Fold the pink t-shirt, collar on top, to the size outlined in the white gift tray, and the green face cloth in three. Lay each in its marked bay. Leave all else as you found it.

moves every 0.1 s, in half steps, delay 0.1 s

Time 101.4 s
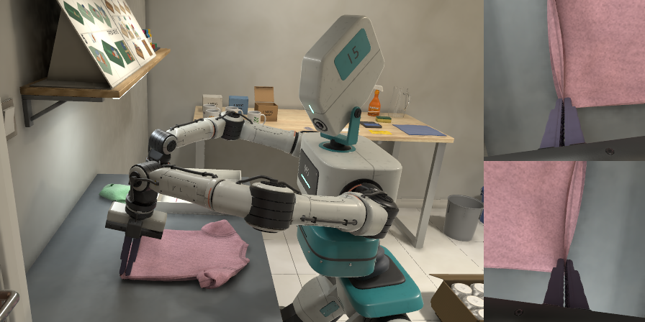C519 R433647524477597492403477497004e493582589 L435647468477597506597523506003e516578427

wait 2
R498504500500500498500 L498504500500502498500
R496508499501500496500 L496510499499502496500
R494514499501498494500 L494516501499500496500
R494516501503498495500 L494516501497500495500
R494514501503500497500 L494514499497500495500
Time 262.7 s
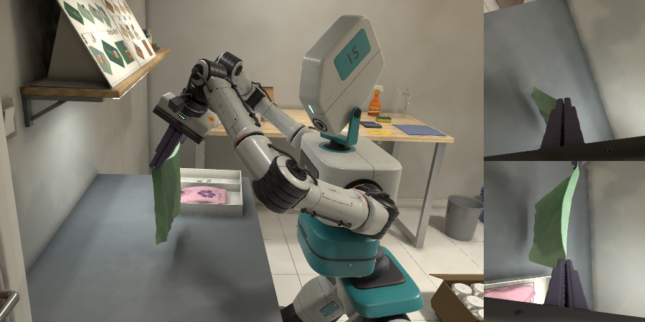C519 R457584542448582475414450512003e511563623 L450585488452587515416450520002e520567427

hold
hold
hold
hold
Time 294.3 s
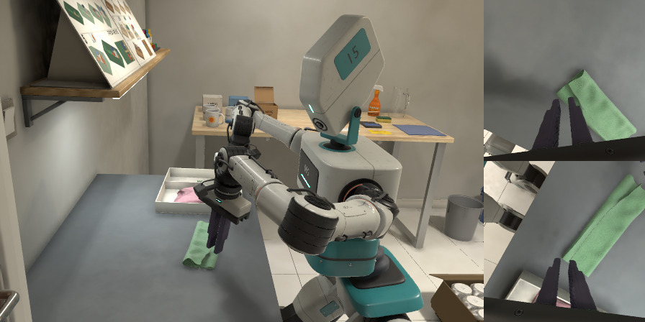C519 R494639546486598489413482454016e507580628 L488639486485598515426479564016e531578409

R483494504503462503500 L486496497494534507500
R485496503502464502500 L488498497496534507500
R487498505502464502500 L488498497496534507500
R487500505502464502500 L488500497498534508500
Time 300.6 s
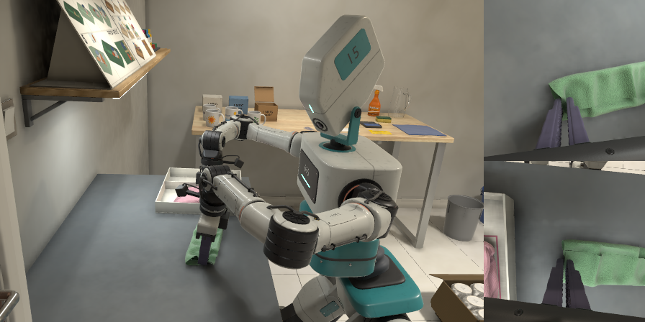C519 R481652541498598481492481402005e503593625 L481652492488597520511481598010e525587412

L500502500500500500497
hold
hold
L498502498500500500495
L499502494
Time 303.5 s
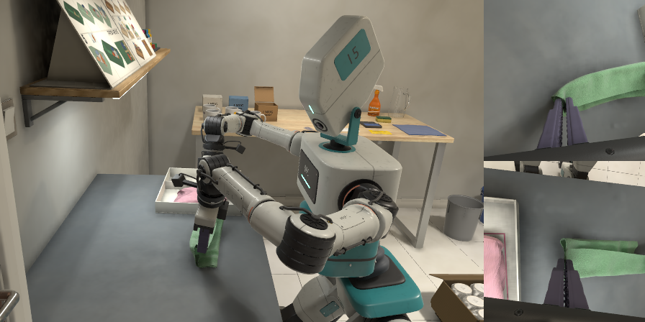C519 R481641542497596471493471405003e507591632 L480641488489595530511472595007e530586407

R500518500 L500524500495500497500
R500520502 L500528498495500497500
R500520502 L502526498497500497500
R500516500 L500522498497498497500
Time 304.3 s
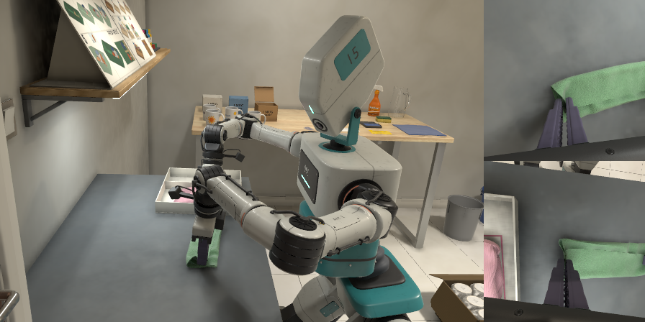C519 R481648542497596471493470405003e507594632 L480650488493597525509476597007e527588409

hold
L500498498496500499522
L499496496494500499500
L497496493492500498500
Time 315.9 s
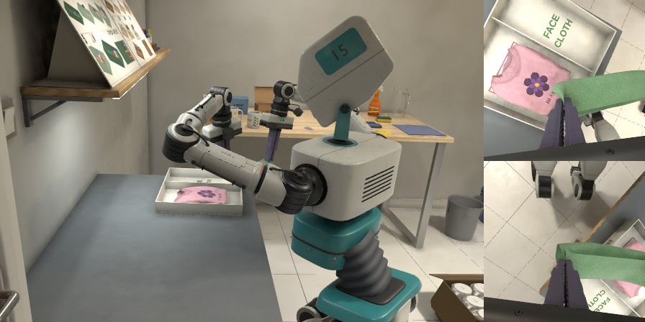C519 R531622618486598490422482440003e607579652 L491622587510598516579483559004e463574507

hold
hold
R498500502 L497500503
R493500505500502500500 L492500507500502500500
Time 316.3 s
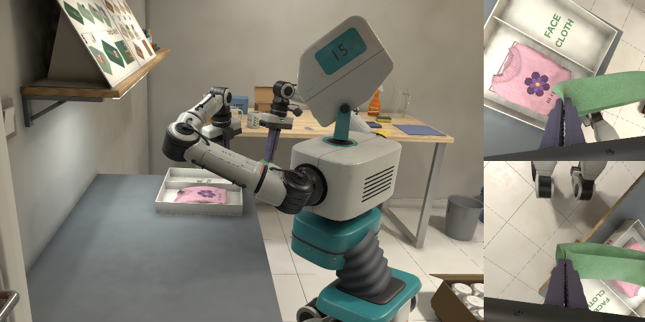C519 R531622618486598490422483440003e606579652 L491622587510598516579482559004e464573506

R488500508500506498500 L485500513502506502500
R483500511500510498500 L478500518503508503500
R476502515502512498500 L470500524503510503500
R469502518502514498500 L463502531505512505500
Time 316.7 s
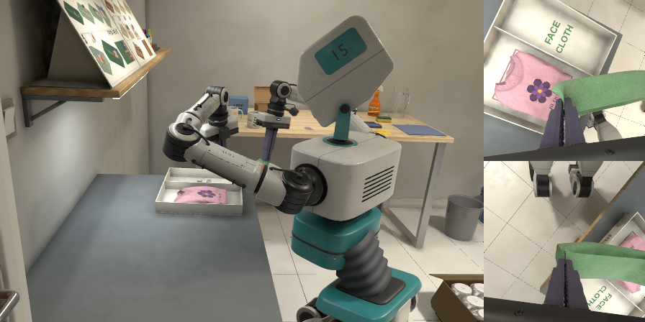C519 R528622620487599491419484444003e604578651 L487622590509598517581483556004e464574507

R468502517500516498500 L460502534505514505500
R466502517500516500500 L457502536505514505500
R466504517502516498500 L457502538505514505500
R464504515502518498500 L456504540507514508500
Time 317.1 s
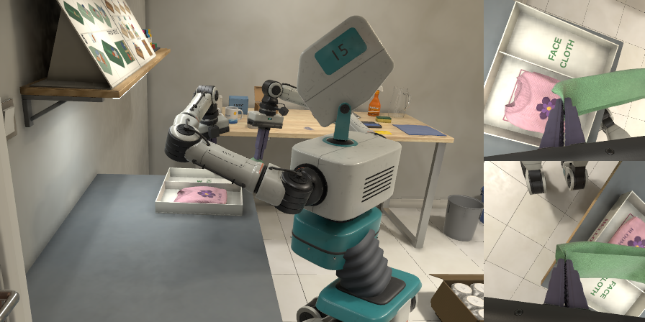C519 R520622623487599492413485454003e599578650 L478623597508598519587484546004e464575512

R464504515502518498500 L457502538507514508500e506500518
R464506513502518498500 L459502538507514506500e507498522
R463508512502518498500 L458504540505514505500
R461508512502518498500 L456506540507516506500
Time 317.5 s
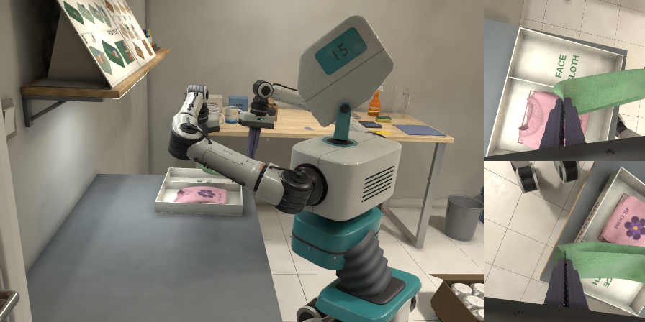C519 R512624626488599496407487466003e592577647 L469623606506597523592486536004e465576517

R461510510502518498500 L454506541507516506500
R461512508502518498500e467494481 L454508543507516506500
R465516509502518498500 L455512545507518506500
R468516507502518498500 L456512543509518506500
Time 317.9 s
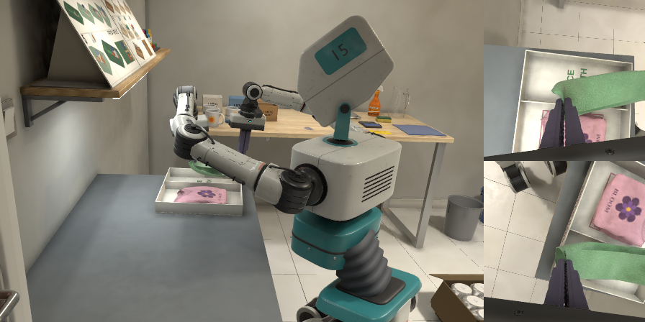C519 R504626628490599499403490479003e584576643 L459625615506596526596487523004e468578525

R472518504502516498500 L459514538509516506500
R477520503502514498500 L464518535507516506500
R483524504502510498500 L469520530507514506500
R487530503500508498500 L474526523507512506500
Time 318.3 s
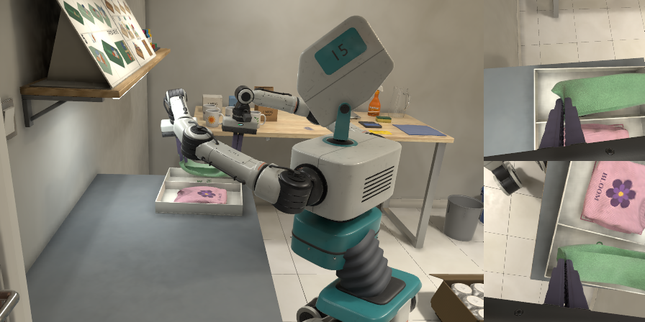C519 R498630629491600501401491490003e578577639 L450628623507595530599490510004e472582533

R488534499500506498500 L480534518505508505500
R490534500502504498500 L484542515503506503500
R494532501502504498500 L490542510503504503500
R498526500 L490534506503504503500
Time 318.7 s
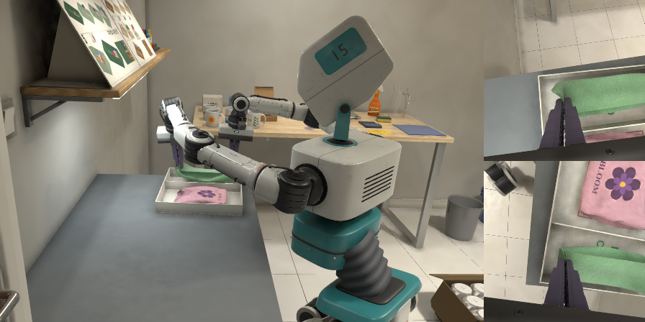C519 R496638629493600503400493494003e575581638 L446636627506594533600492504004e473586537

R500518500 L493524503
R502512502 L498516502
Le499498496
L498500500502500500500
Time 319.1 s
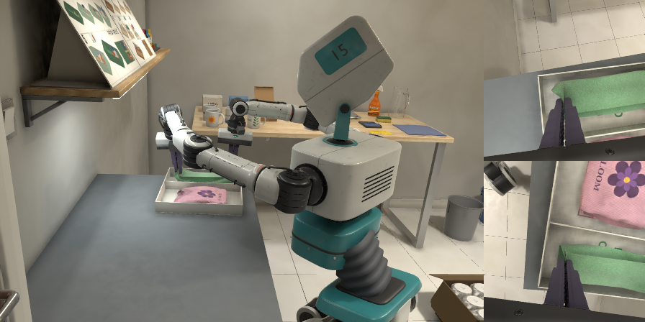C519 R496641629493600503400493495003e574583638 L445641627506594534600493502004e472589536

hold
hold
R500506500500502500500 L500506500
R500514498500502502500 L498512500498502500500
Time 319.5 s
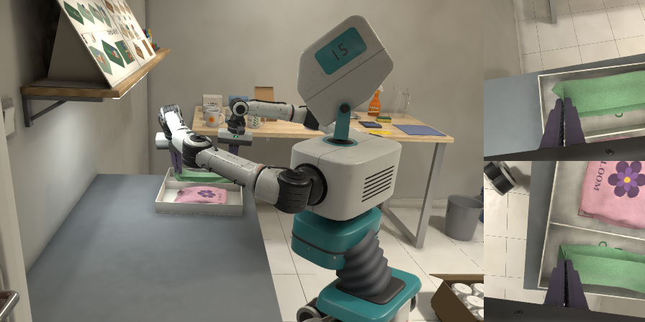C519 R496641629493600503400493495003e574583638 L445641627506594535600493502004e471589536

R500520498499500504500 L498520500496502499500
R500524498e509504506 L498522498497500497500
R500526498497500503500 L497524497
R500524498497500503500 L497524497498502498500
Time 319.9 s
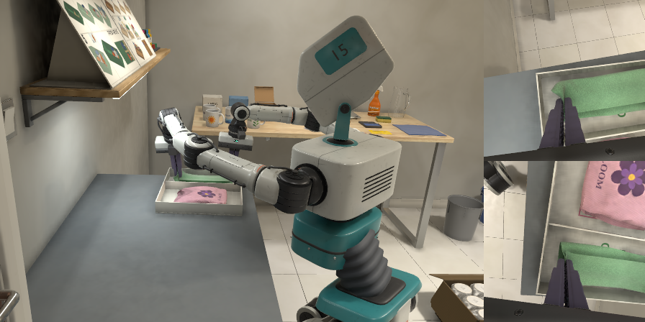C519 R495646629490599503401490495003e576584640 L445645627507594533600491502004e472591537

R502522498499500504500 L498520500496502499500
R502516500 L498514500
R500508500
R500504500 L498504500500500500500
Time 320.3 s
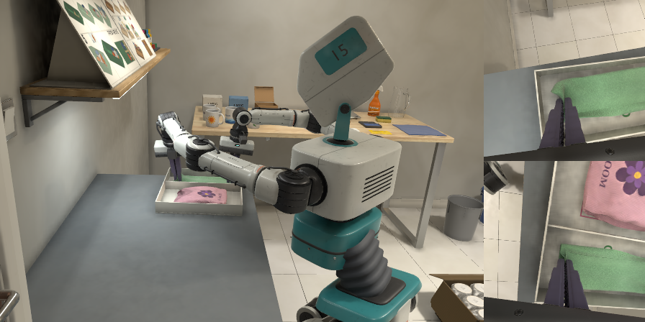C519 R495650629487599502401487495003e578587641 L445649627509595531600491501004e474593539

L498504500
hold
R502504500498500500511 L498502500500500500511
hold
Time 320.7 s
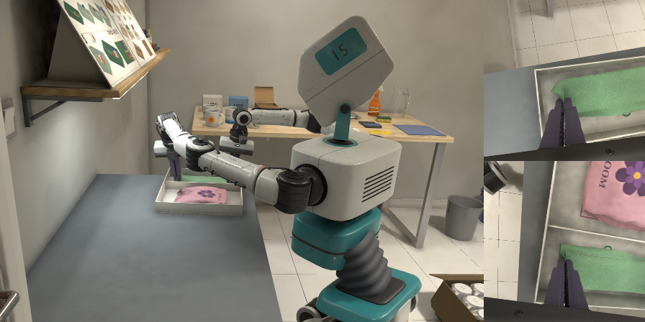C519 R495650629487599502401487495003e578587641 L445649626509595531600490501004e474593539

hold
hold
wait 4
R498498500
L500498502
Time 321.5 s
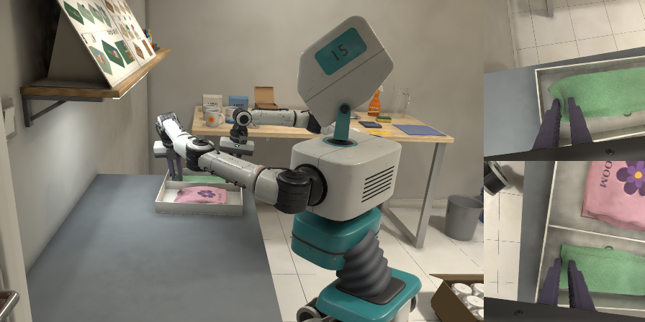C519 R496650629488599501401488495014e578587642 L445649626509595531600490501015e474593539

R498500500
L500500500
hold
hold
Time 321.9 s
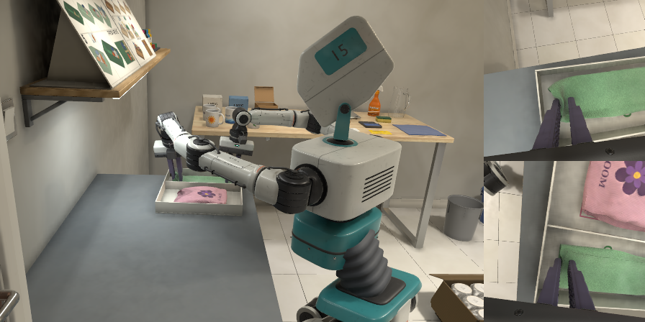C519 R495650629488599501401488495014e577587641 L445649627509595531600490501015e474593540

R502500500500500498500 L498500500500500502500
R504500501501500496500 L496500499499498504500
R506498499502500492500 L494498501500498508500
R508494500500500490500 L490496500500496510500
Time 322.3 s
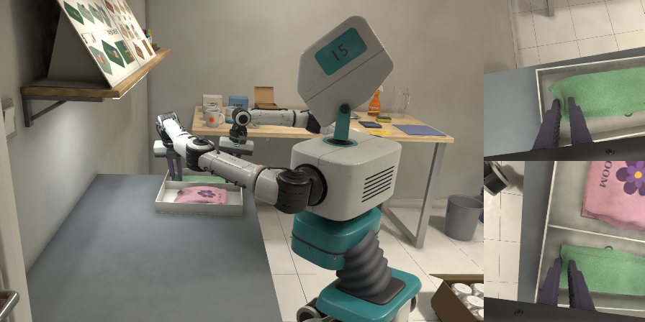C519 R496650629489599501401489495014e577587641 L444649626507595531600492502015e473593539

R510486500501500488500 L482490498499496512500
R510480500501500488500 L478484499501496515500
R508472500502500492500 L482476498502496511500
R504468499 L491470496503498505500e494476490
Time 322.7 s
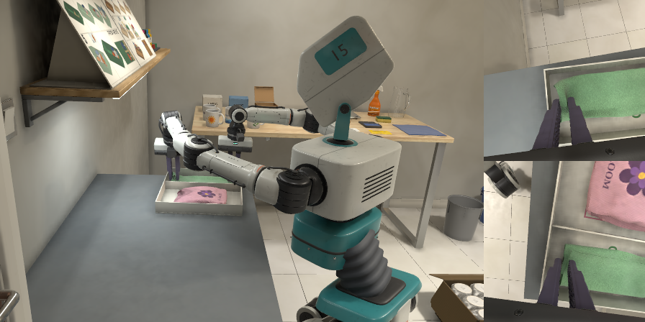C519 R498648629498600502400498495014e574585638 L441647626498595531600501505015e472591537

R502466500 L497464493504500501500e492478482
R502466502502500502500 L498462491506500501500e487482475
R502466500503500505500 L498464489506500501500
R502466500503500505500 L503464488506498499500
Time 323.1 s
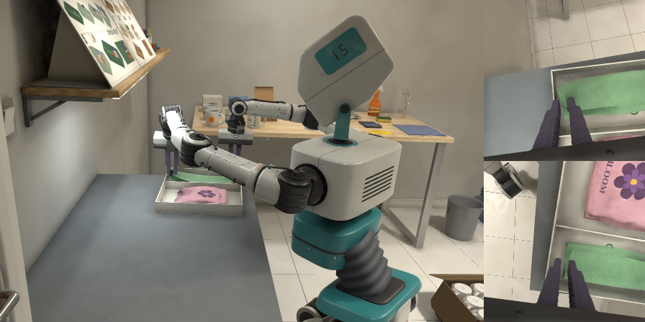C519 R498640629498600503400498495014e574582637 L439640625495594534600503506015e470587533

R504466501501500504500 L505466485504498499500
R508468502501500504500 L504466482504498501500
R512470503503500507500 L507468479504498501500
R514468503503500507500 L509470477504498499500
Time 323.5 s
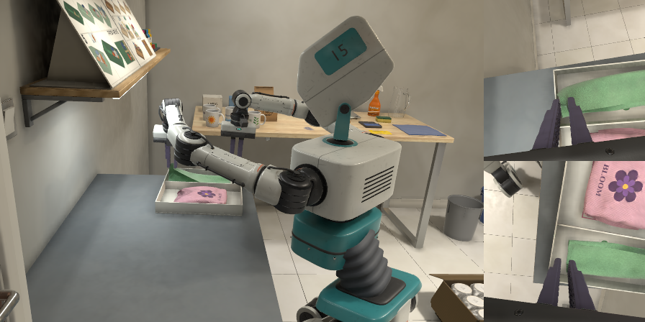C519 R499633629494600504400495495014e576578638 L440632622494592538600504507015e467584526

R516472503503500505500e523482509 L511474478502498498500
R516478503502500502500e521482507 L510480482502498498500
R510484502502500502500 L507486487
R506490501 L504492491
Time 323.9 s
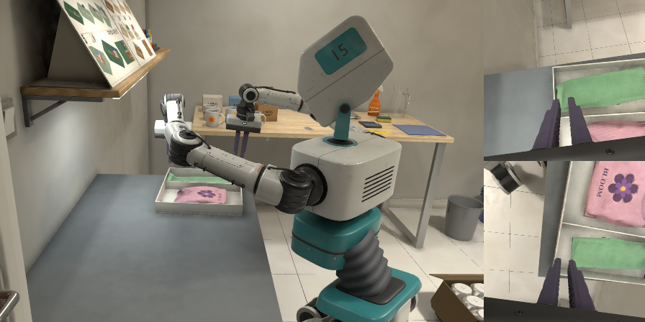C519 R503627630490599506401490495014e581575640 L442627617493591540600503509015e465582519

L503496495500500500500
hold
hold
hold
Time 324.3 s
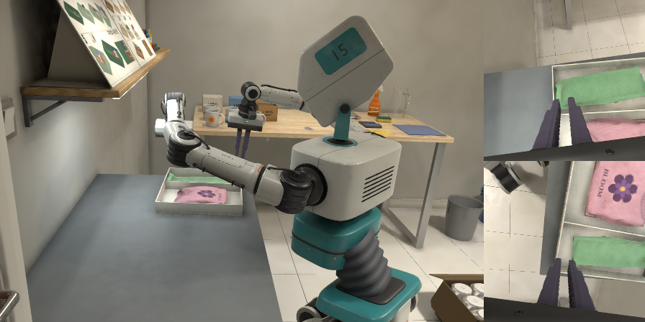C519 R503626630489599507401490495014e582574641 L443625616493591540600503509015e464581518

R494506499
R484510500498500498500
R471520502497500495500
R465528501495500495500
R463534500495500493500
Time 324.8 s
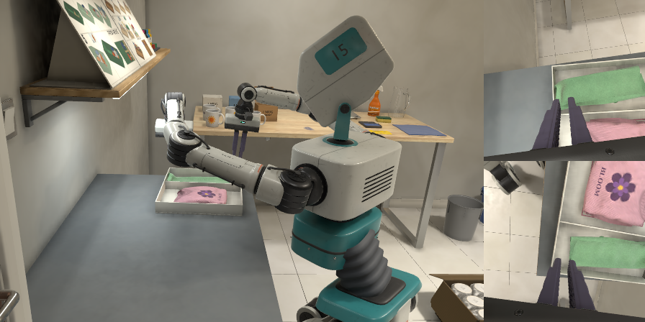C519 R500628630491599505400492495014e578575639 L443625616493591540600503509015e464581518

R463536502495500493500
R467540501497500495500
R471542502497500495500
R473546502
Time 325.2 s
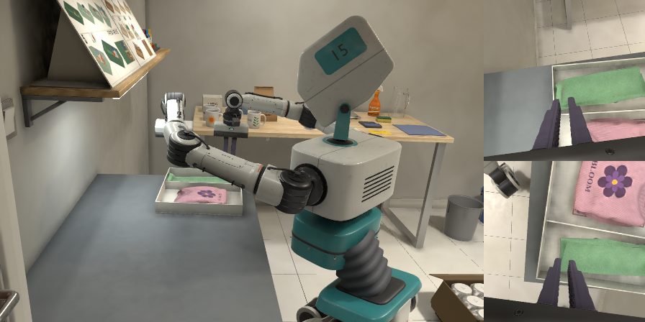C519 R492636630497600502400497495014e569580632 L443626616493591540600503509015e464581518

R475548501498500498500
R484548500498500498500
R490546500
R494536501
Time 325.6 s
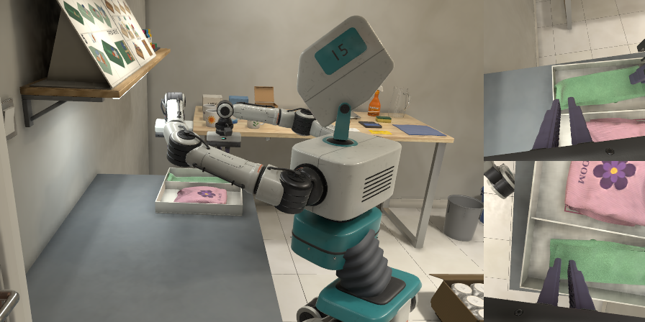C519 R487646630500600500400500495014e562586627 L443626616493591540600503509015e464581518

R498522500
R500510500
R500504500
hold
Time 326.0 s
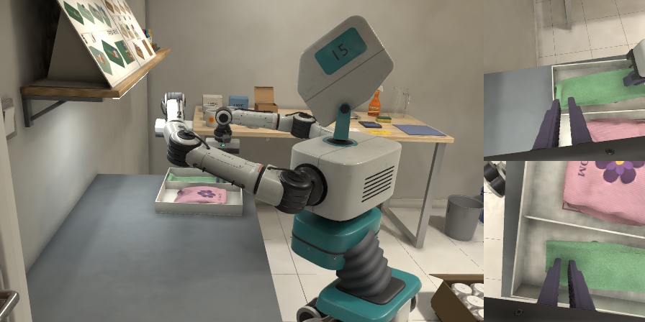C519 R487651630500600500400500495014e562589627 L443625616493591540600503509015e464581518

hold
R504504499
R506504499e505494507
R511502498
R515504497
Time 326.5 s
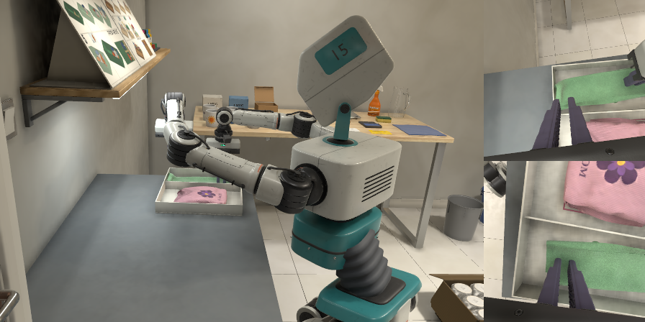C519 R487651630499600500400499495014e562589628 L443625616493591540600503509015e464581518

R515504497
R515502499
R513502499
R511504498
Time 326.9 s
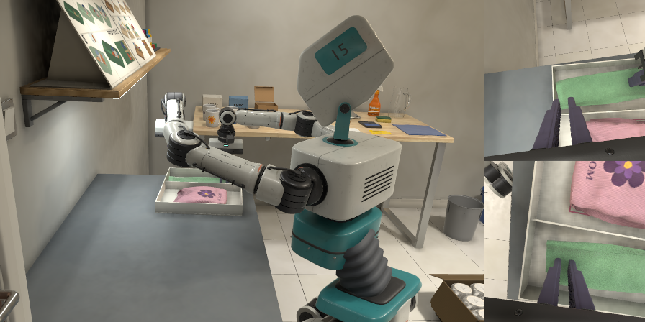C519 R490651630499600500400499495014e565588631 L443626616493591540600503509015e464581518

hold
hold
hold
R502484500
R502466500
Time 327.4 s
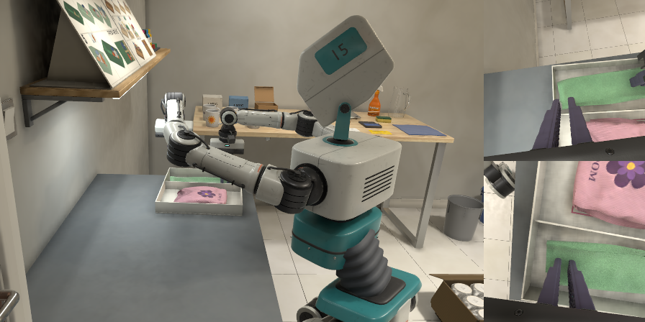C519 R491651629499600500400499495014e566588632 L443626616493591540600503509015e464581518

R500454500
R500456500
R500474500
hold
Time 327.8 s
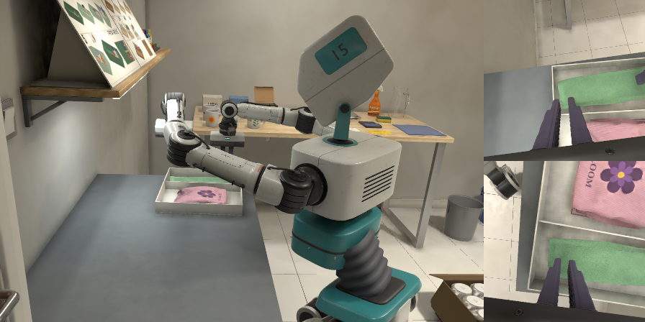C519 R491643629500600500400500495014e566584631 L443626616493591540600503509015e464581518

R500500500500500498500
hold
hold
R502496500500500500540 L501496494500500500540
